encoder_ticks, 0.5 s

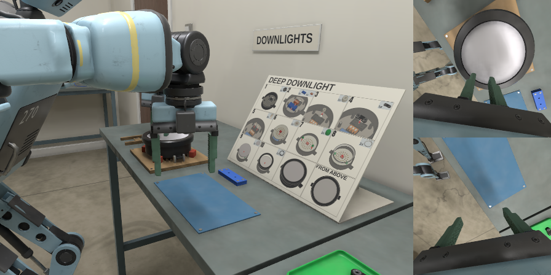R joints 134 62 -100 105 -84 90 132, 499 -349 125, 1 0 -100, 100 1 1, 90. L joints 131 16 -100 100 -76 82 -28, 449 17 100, -8 -1 -100, 94 -33 -7, 28. Torso joints 359. Base. Camera 464 -875 335, 14 95 -28, 99 -14 1
3577,2755,907,3242,1096,3074,3546,90,3543,2233,914,3186,1183,2981,1730,28,359,0,0,2048

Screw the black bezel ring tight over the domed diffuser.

3574,2755,906,3241,1094,3072,3546,90,3585,2322,863,3294,1208,2879,2434,28,360,0,0,2048
